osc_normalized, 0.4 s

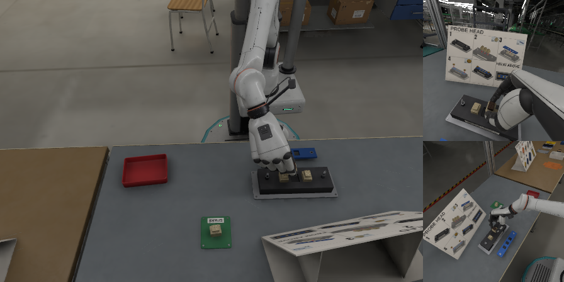R 625 -20 104, 4 47 -88, 100 -9 0, 13, tips 22 42 176, 22 90 178, 9 62 93, -14 58 83, -30 58 75. Base. Camera 1148 -279 840, -66 2 -75, 7 100 -4

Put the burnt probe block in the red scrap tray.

[-0.103, -0.535, 0.020, -0.044, 0.009, -0.246, 1.00, 0.000, 0.000, 0.000, 0.000, 0.000, 0.000, 0.001, 0.007, -0.019, -0.005, 0.012, -0.012, -0.006, 0.010, -0.019, 0.000, 0.000, 0.000]
